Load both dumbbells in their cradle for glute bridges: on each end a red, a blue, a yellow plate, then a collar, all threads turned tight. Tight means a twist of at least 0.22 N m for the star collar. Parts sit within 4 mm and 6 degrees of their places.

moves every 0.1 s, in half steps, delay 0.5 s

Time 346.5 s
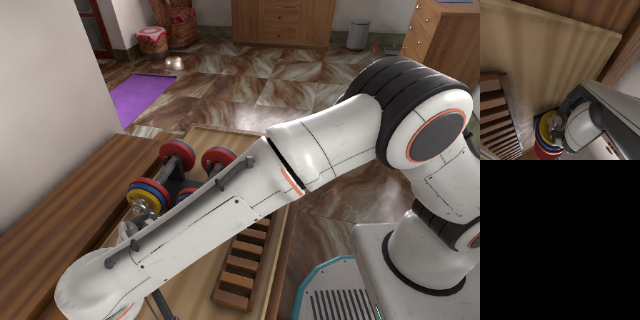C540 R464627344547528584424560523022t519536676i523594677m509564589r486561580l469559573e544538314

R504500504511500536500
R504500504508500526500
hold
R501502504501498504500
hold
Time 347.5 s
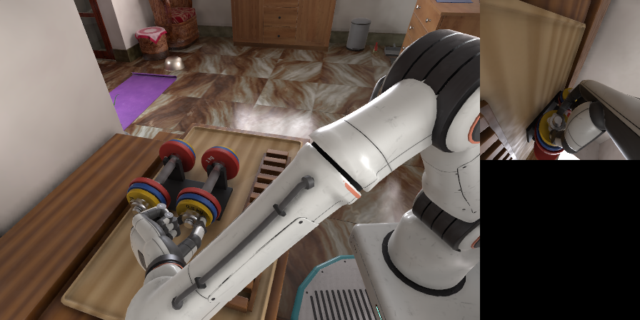C540 R465626344534534588406522527022t520536676i523594677m509564589r486561580l469559573e552532313

R500502500499500496500t500499499i501502500
R500500500499500496500t501499499i501503500
R501500499496500496500t501498499i500504500
R501500499497500494500t501491500i499513501m500498507r500497504l500499502
R500498500499500496500t502485501i499520501m500499508r500497509l501497508
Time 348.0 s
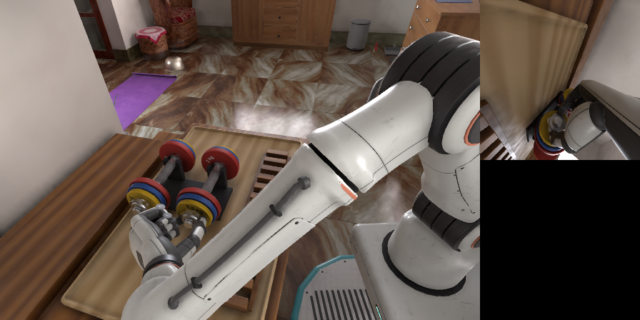C540 R464627344536533587408526528025t519533677i523595677m509564589r486561580l469559573e551533312

R500498500497500494500i499515501m500500508r500498506l501498506
R501498501495498486500t501495500i499505500m499500508r500499504
R500500503491498476500m499499507r500500503l500500502
R499500501490500468500t500502500m500499506l500500502
R499498501488500467500r500500503l500500502
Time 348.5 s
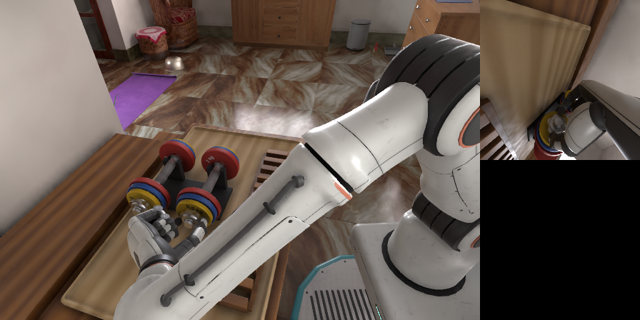C540 R464627343537533587409531527045t521521677i522612678m509563596r486558586l469557577e550534312

R499500501488500467500r500500503l501500502
R500500503488500467500m500500501r500500503l501500502
R500502503490500466500r500500503l501500502
R500500503490500466500l500500502
R500502503490500466500l500499502
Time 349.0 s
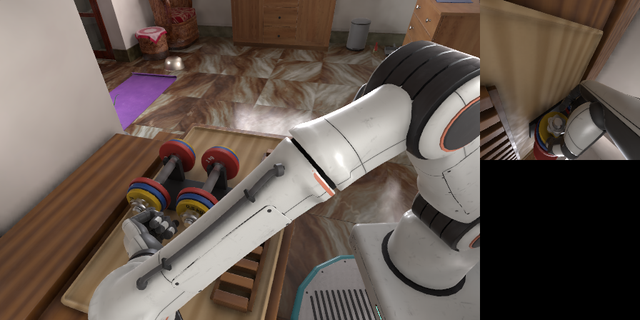C540 R464627343544530585419553523047t521519677i521614678m509562605r486558590l469556581e547536313

R500500500488502467500
R499502501490502466500
R500502503490500466500
R501502501490500466500
R501500501491500467500
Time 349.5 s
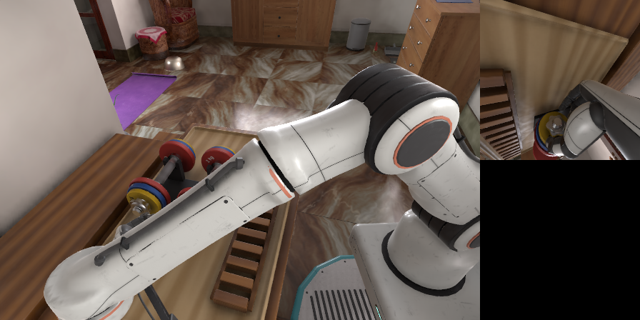C540 R464627343552522583440578517047t521519677i521613678m509562606r486558594l469556584e539543314

R500502503495500480500
hold
hold
R503498500
hold
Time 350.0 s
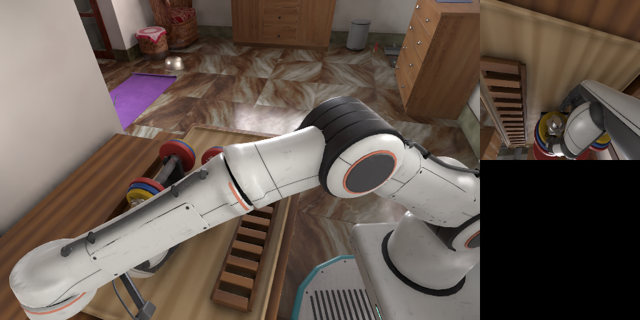C540 R464628343558512581469595508047t522519677i521613678m509562606r486558594l469555585e529554315

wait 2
R503500500
hold
R503498500499500499500
hold
R501498501
Rt500506500i500494500
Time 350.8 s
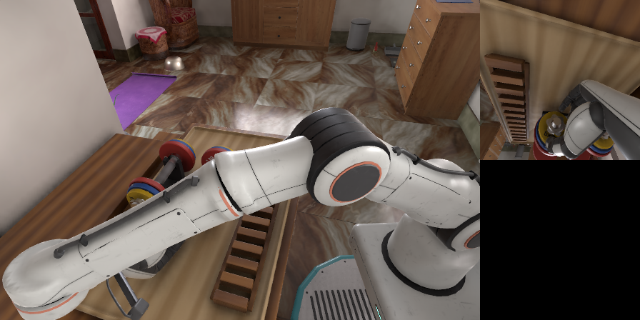C540 R464628343558511581471595508047t522519677i521613678m509562606r486558594l469555585e528555315

R503496503t500511500i500489500
Rt500508499i501493499m500500499r500500499l501500499
R503496503t499500500i500499500m499500500r500499500l501500500
R503496506t500502500i500498500m499500500
Rt501509499i501489499m500500499r500500499l500500499
R503498506t500502500i499499500m501500500r500501500l500500501
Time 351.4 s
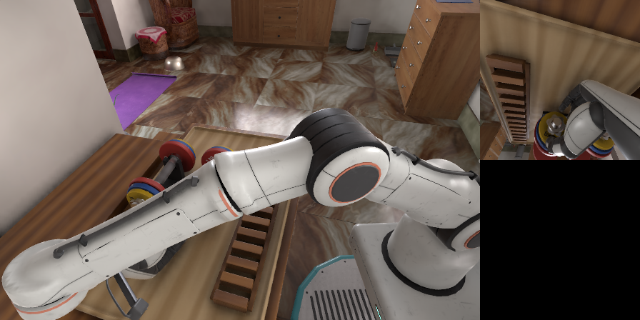C540 R464628343558511581472596507043t522522677i521610678m509562606r486558594l469555585e528555315

R503498506t500505499i500495499l500501500
R504498507t500497501i499503501m500500501r500500501l500500501
hold
Rt499498501
hold
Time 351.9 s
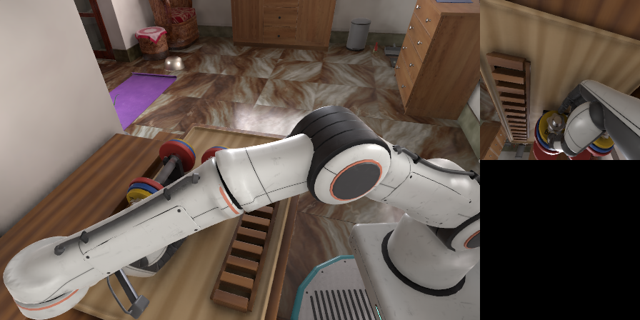C540 R464627344558511581472596507027t522533676i522600677m509562604r486557593l470555584e528555315

Rt499498500
Rt499500500i500494500
hold
R503498506500500503500i500493500
Rt500501500i500497499
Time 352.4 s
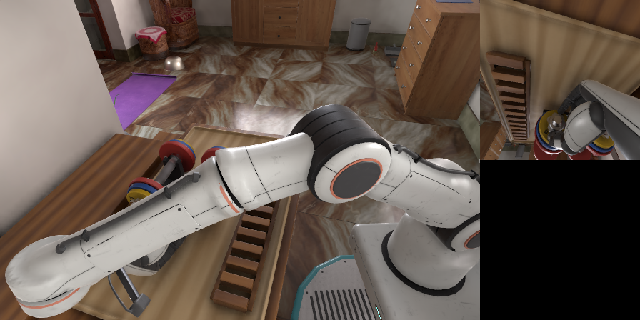C540 R464627344558511580472596508030t522532677i521603678m509562605r486557594l469555585e528554315

R503498506500500506500t500513498i501487497m500500498r500500498l501500498
R503498506501500510500t501526494i503474493m500499495r500500496l501501496
R504498504504500519500t502535490i504467489r500500496
R503496503507498529500m500500495r500500496l501501496
R501496504509498533500t504533490i505469489m500500495r500500496l501501496
R501496504509498536500i505468489r500500496
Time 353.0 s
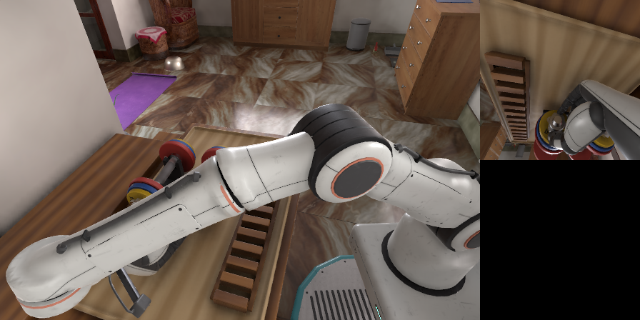C540 R464627345559511580470595508026t522532677i522597678m509562605r486557594l470555585e529554315

R501500501497500494500t508533491m500500496r500501496l500501497
Rt509532491m500500496r500501496l500501497
hold
Rt508534490m500501496r499501496l500501497
hold
